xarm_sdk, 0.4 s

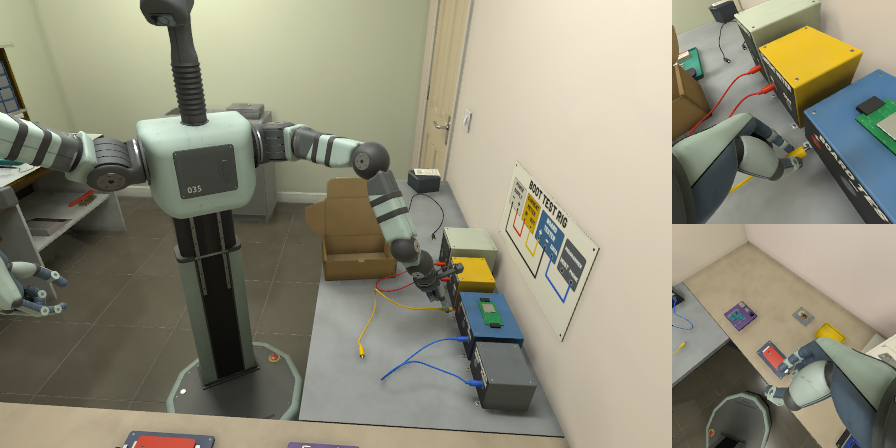R 483 -299 384, -37 65 -67, 81 -14 -57, 13, tips 12 22 104, 12 59 105, 5 36 62, -8 34 56. L 493 519 50, 48 27 -83, 81 -50 31, 3, tips 13 -27 105, 13 -48 106, 6 -38 55, -8 -35 49. Base. Camera 1107 -145 788, -77 40 -49, 46 89 1
right.set_servo_cartesian([483.2, -298.6, 384.2, -139.3, -28.3, 58.3])
right.set_gripper_position(141)
right.move_thumb(11.9, 21.6, 104.1)
right.move_index(12.4, 58.7, 104.8)
right.move_middle(4.9, 36.4, 62.0)
right.move_ring(-8.2, 33.8, 55.5)
left.set_servo_cartesian([492.7, 519.1, 49.7, 159.8, -27.2, 68.1])
left.set_gripper_position(30)
left.move_thumb(13.3, -27.3, 104.9)
left.move_index(13.3, -47.7, 106.0)
left.move_middle(5.5, -37.8, 54.9)
left.move_ring(-8.2, -34.9, 48.7)
base.move(0.0, 0.0, 0.0)

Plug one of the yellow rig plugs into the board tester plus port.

left.set_servo_cartesian([496.8, 527.5, 50.5, 159.8, -27.2, 68.1])
left.set_gripper_position(0)
left.move_thumb(13.3, -36.2, 101.9)
left.move_index(14.4, -39.3, 103.3)
left.move_ring(-8.2, -35.9, 48.7)
